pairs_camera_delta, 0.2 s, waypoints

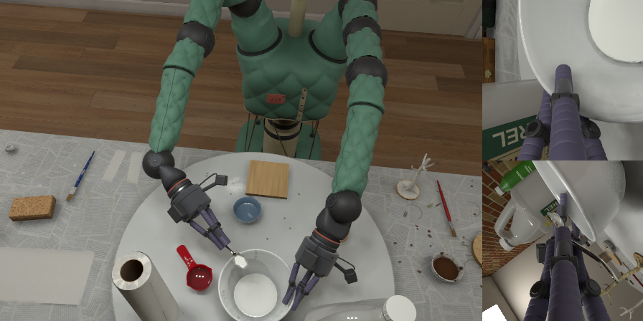R -41 189 900, 65 75 -16, -22 38 90, 8. L 113 316 872, -45 89 9, -46 -32 83, 11. Camera 966, 1 -59 -81

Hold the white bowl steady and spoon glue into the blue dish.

R: position x=+1 y=-18 z=+17 grip=-1 | L: position x=+1 y=+0 z=+0 rotation rx=+0.0 ry=+0.2 rz=-0.5 grip=-4
